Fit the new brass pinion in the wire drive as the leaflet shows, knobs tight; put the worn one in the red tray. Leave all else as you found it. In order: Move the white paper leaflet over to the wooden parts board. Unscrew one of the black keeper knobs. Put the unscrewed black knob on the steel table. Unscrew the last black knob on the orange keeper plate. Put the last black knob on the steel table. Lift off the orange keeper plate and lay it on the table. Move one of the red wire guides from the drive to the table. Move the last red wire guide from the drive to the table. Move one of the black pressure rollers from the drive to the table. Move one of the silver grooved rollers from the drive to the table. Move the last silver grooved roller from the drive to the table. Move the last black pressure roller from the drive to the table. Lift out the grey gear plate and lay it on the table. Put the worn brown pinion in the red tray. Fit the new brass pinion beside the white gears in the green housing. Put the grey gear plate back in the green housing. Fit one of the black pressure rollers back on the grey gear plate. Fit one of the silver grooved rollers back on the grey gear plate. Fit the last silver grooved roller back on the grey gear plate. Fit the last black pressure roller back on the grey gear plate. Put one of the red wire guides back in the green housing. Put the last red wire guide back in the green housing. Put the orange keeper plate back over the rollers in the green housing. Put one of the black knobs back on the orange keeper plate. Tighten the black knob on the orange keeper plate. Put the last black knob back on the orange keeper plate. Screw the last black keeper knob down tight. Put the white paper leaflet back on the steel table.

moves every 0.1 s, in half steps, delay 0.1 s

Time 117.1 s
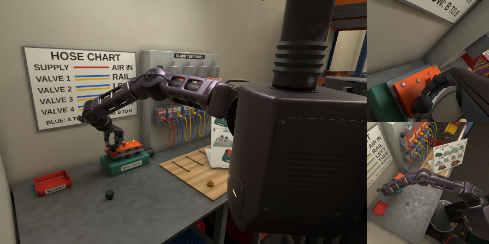C517 R428592452500600500545500589027t512519605i520559605m505559606r492534555l482533550e479521419

R502498496500462500500t500504499i500499500m500498499
R502500496500440500500t501509498i499497499m500496498r500500499l500501498e547486547
R502500496500414500500t501515496i499495498m500493497r500500497l501500498e575504571
R502500496498396501500i499494498e596526583
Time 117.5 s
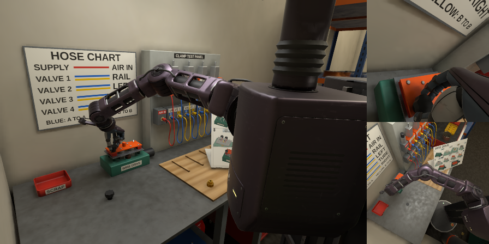C517 R428593452501600500516500599025t513520604i520559605m505558605r492534555l482533549e484518424

R500498497498388501500t500513497i499492498m500492498l501500498e604536577
R502496499498386501500t500512497r500500498l500500498
R500498497501386502500r500500498
R501498494501386502500r500500498l500500498e576522536
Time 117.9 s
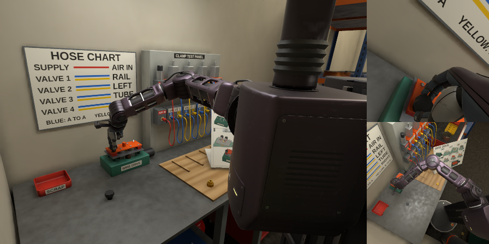C517 R428593452501600500452501588024t513521604i520558605m505558605r492534552l483533547e503523439

R502498496498398501500
R502498496498410501500r500500498l500501498
R502498496498418501500
R502498496500424500500
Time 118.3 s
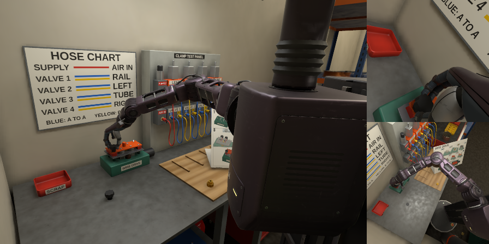C517 R428592452501600500404500529024t512521604i520558605m505558606r492534550l482533545e514526444

R500498497500424500500i499493499r500501498l500501499
R500498497500422500500e480532490
R500496497500412500500
R500498497500404500500
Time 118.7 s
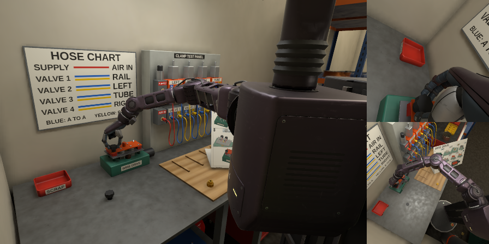C517 R428592452501600501403501477024t513521604i520558605m505557606r492535548l482535544e513529443

R501498494498430501500r499501499l500501499
R502498493500466503500
hold
hold
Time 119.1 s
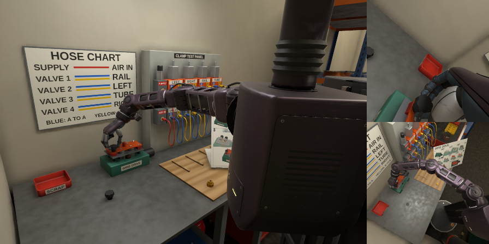C517 R428592452500600500419500441024t513520604i520557605m505557605r491536547l482536543e503534439

hold
R502498496500506500500t500508499i500497499m500497499
R502498496500516500500t500501500i500499500m500499500
R502498496500536500500t500498500i500502500m500502500
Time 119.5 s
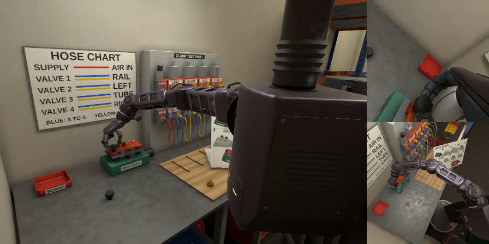C517 R428592452499600500418499443025t512519605i520557605m505557605r491536547l482536543e504534439

R503498498502558499500t501497500i500505500m500504500
R504498499502572499500t501495500i500508500m500508500r500500501l500500501
R502498499500578500500i500506500r500499503l500499503
R500498497498580501500t500498500i500503500m500504500r500498507
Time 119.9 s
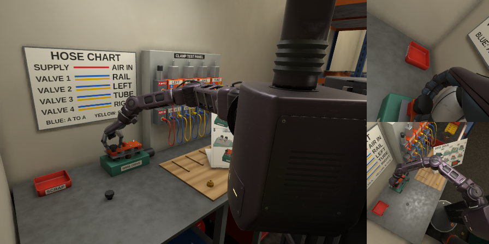C517 R429592452501600501404501473032t512516605i520561605m505561606r491536547l482536543e512531443

R501498494498580501500l501498505
R501498494500580500500m500499500r500500503l500499503
R500498497500586500500r500500502
R499498498501600502500r500500502l500500501
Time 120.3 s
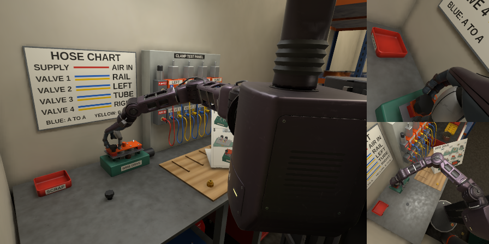C517 R429592452501600500406501533038t512514605i520564605m505565606r491534553l482534548e515528444

R497498500501610502500l500500501
R498498501503618500500
R500498500502618499500
R500500497502610499500l501500501e417494455
